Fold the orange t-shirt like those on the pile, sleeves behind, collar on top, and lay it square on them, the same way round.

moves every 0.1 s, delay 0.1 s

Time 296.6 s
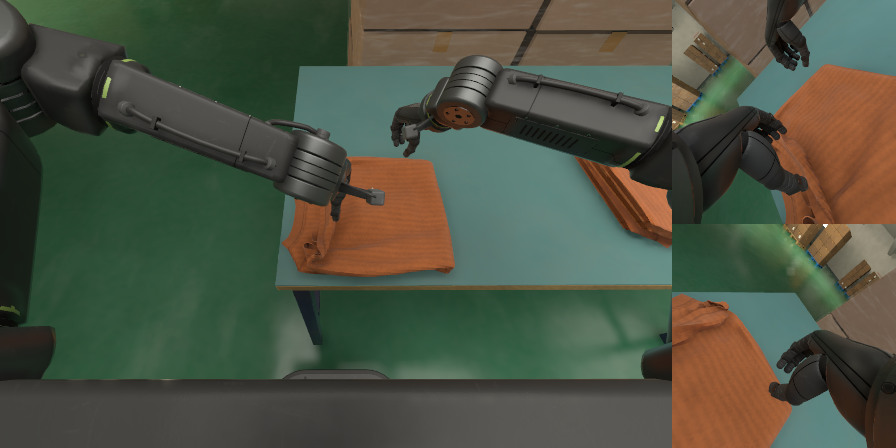C559 R536603361501600500464500593022t513523604i518557605m504559605r489558602l477560592e604554295 L503604331503600499483499402063t512499604i518423605m503423605r490422602l477423591e426533310 E500558

R525505480t500501500i500498500m500498500r500498500l500498500 L509507513501497503500t501505500i500495500m500495500r500495500l499495498e518502505
R525508478t500502500i500497500m500496500r500496500l500496500 L508509514501496502500t501502500i500498500m500498500r500498500l500498499
R526513476t499499501i500498501m500496501 L508511516501496500500t500505500i500495500m500495500r500495500l500496498
R526517474t499502500i500496500m500496500r500496500l500495500 L508513516501496500500t500502500i500498500m500498500r500498500l500498499
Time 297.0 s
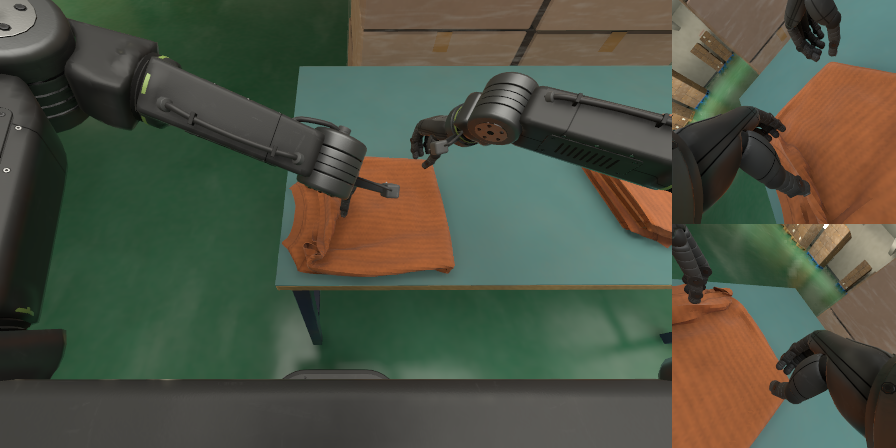C559 R545605354500600500463500593016t513526604i518554605m504556605r489554602l477556592e612554287 L506607336500600500487500401072t513503604i518418605m503418605r490418602l477418589e433532312 E500558

R523521475t500503500m500495500 L507515515500496500500t500505499i500496500m500494500r500495500l500496498
R520524477t501506498i500496499m500498499r500497500l500496500 L506517513500496500500t500502500i500498500m500497500r500498500l500498499
R514527483t500500501i500499500m500498500 L504518510t500505499i500496499m500495500r500495500l500497498
R509528489t500502500i500499500m500499500e504505492 L502520506501497499500l500498499
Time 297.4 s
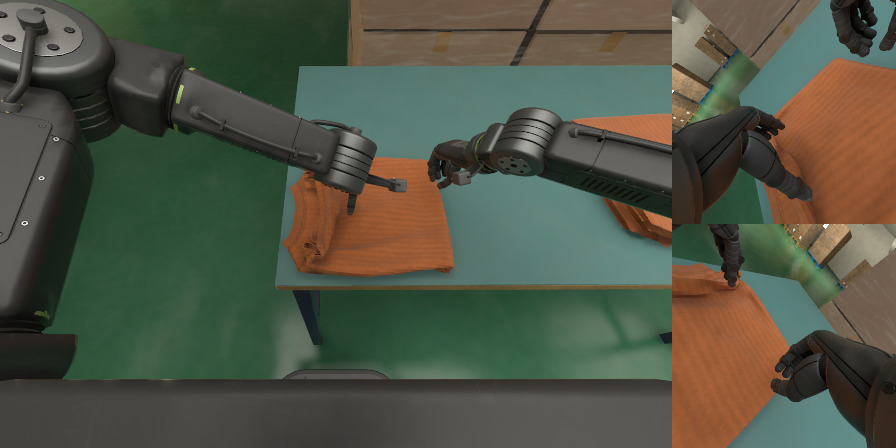C559 R553612346500600500463500593008t513530603i518549605m504551605r489550602l477551592e619556278 L509613342499600500492500400081t512508604i518413605m503413605r490413602l476414587e437537314 E500558

R504530494t501514495i500493498m500496499 L500522502l500498499
R501532497t500501500i500499500m500499500 L499523501
R499529498t501510496i500495498m500497499 L499522499e506512501
R499523499t499494503i500502501m500500501e496510504 L499518499e505510502
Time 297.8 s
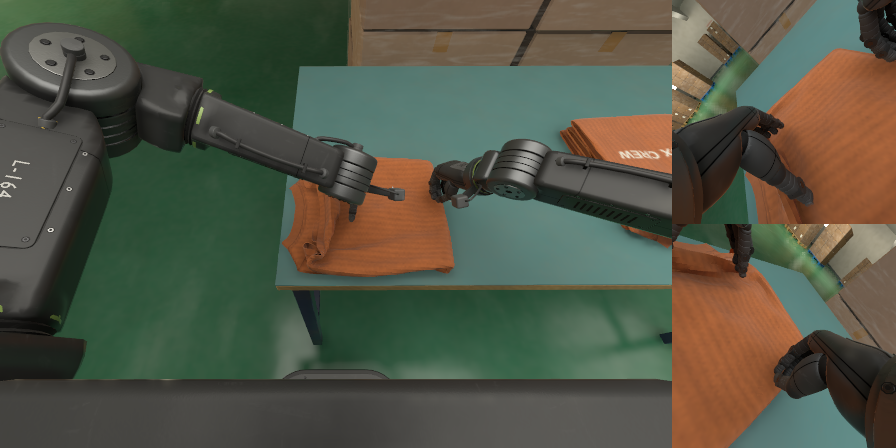C559 R555623344500600500463500593000t513535602i518547604m504549605r489549602l477550592e620559276 L510620343500600500494500400081t512511603i518411604m503410605r489410602l476412586e439542315 E500558

R499514499t500502500i500498500m500499500
Rt500503499 L499504499
Rt500496501i500502501m500501500
hold
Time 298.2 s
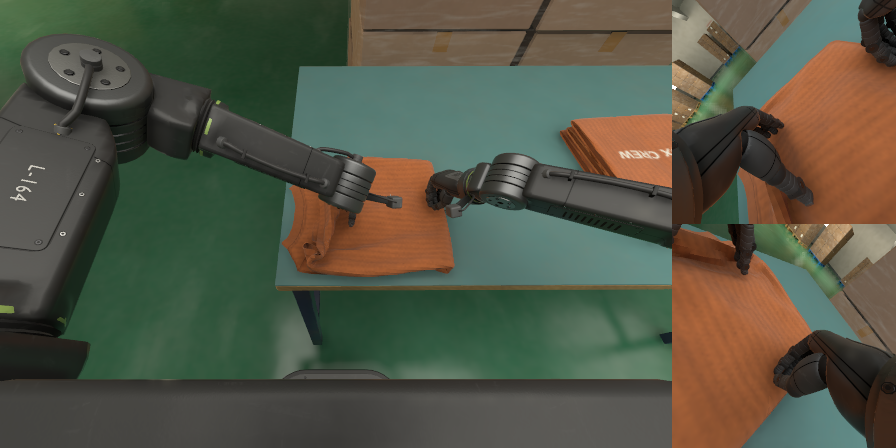C559 R554628344500600500463500593000t513536603i518546605m504548605r489549602l477550592e619561276 L510624343500600500494500400081t512511603i518411604m503410605r489410602l476412586e441545315 E500558

hold
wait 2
L498499499
R498498499 L497499499
hold
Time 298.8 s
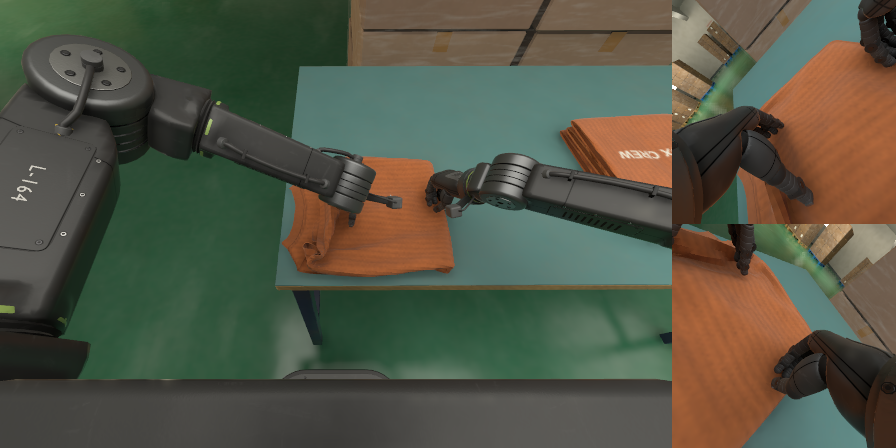C559 R554628344500600500463500593006t512531604i518549606m504549605r489549602l477550592e619561276 L510624343500600500494500400081t512511603i518411604m503410605r489410602l476412586e441545315 E500558

hold
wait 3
R499500499
R499501499
hold
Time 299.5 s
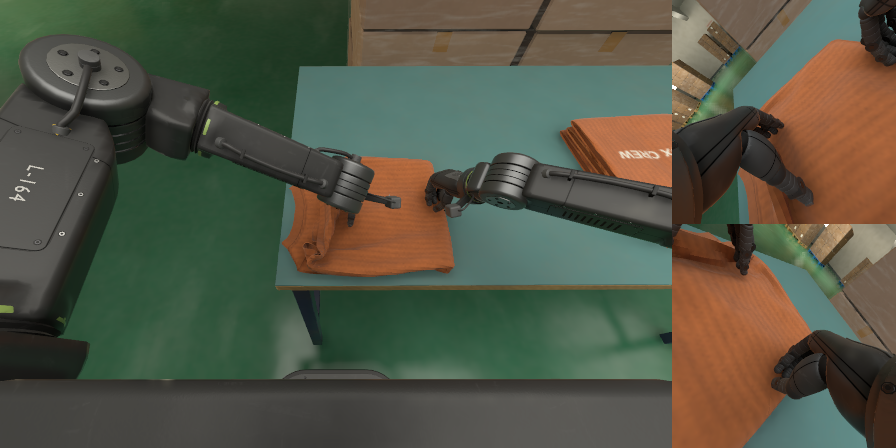C559 R554628344500600500463500593006t512531604i518549606m504549605r489549602l477550592e619561276 L509624343500600500494500400081t512511603i518411604m503410605r489410602l476412586e440545315 E500558

R499501499
hold
R499501499
R499501499
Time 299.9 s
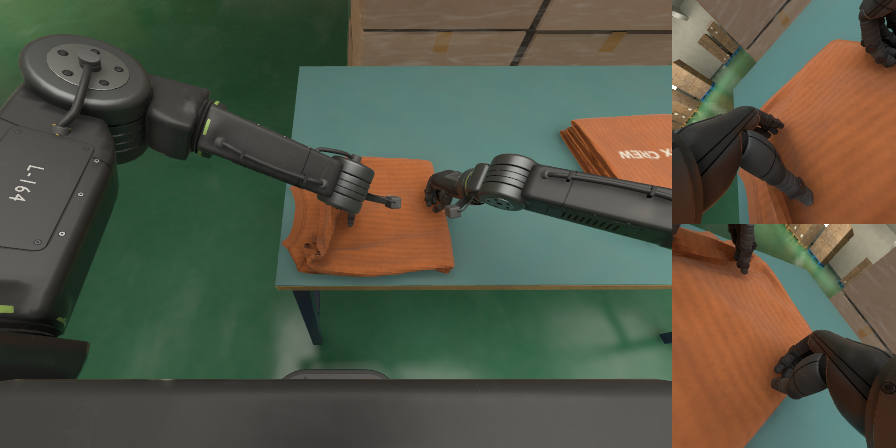C559 R554629344500600500463500593006t512531604i518549606m504549605r489549602l477550592e619562276 L509624343500600500494500400081t512511603i518411604m503410605r489410602l476412586e440545315 E500558

hold
hold
hold
L496499499
L492499500
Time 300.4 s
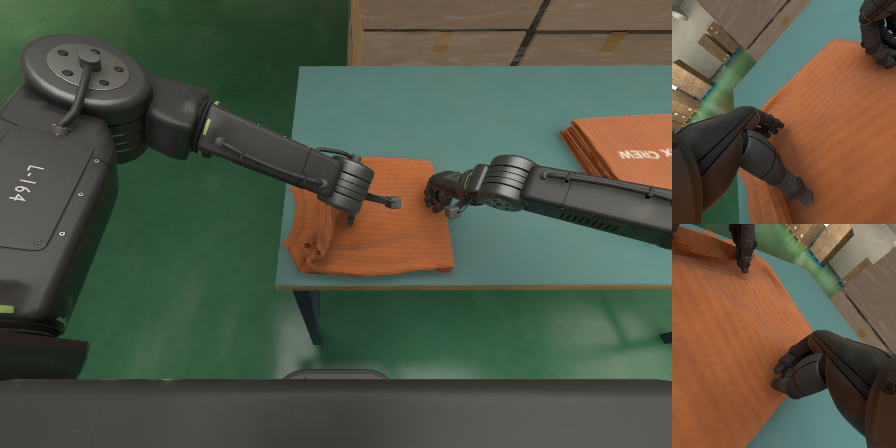C559 R554629344500600500463500593006t512531604i518549606m504549605r489549602l477550592e618562277 L509624343500600500494500400081t512511603i518411604m503410605r489410602l476412586e440545315 E500558

L487499500
L483500500
L480500499
L480500499499500500500
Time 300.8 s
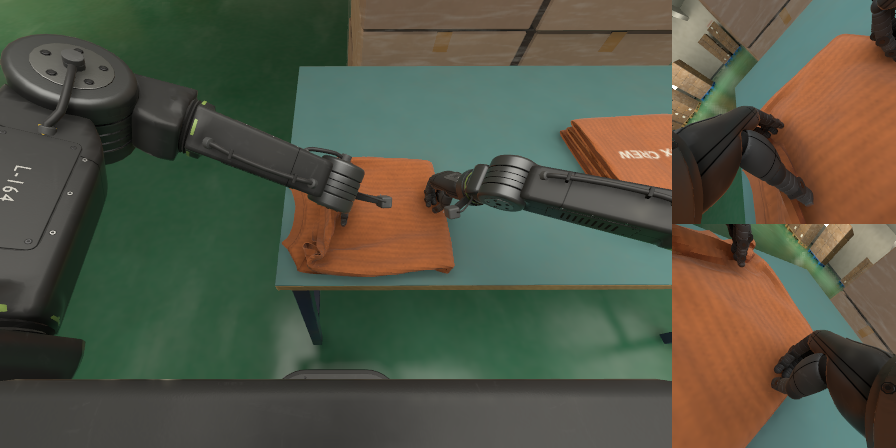C559 R554629344500600500463500593006t512531604i518549606m504549605r489549602l477550592e618562277 L505624343500600501494501400081t512511603i518411604m503410605r489410602l476412586e437545314 E500558

L480501499
L480501499e487496497
L480502499e485497496
L480503500500499500500e485499496
